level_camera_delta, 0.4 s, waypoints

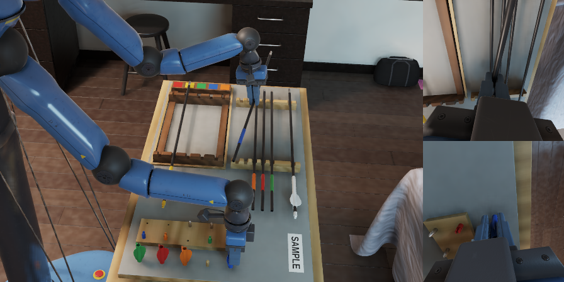R 78 1169 1020, 0 100 0, -8 0 -100, 16. L 158 1054 1600, 15 99 -4, 96 -15 -24, 8. Base. Camera 1229, 1 61 79, 100 -1 0

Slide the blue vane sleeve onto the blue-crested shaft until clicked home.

R500472501502500500484 L500500500500500500492 B500500500
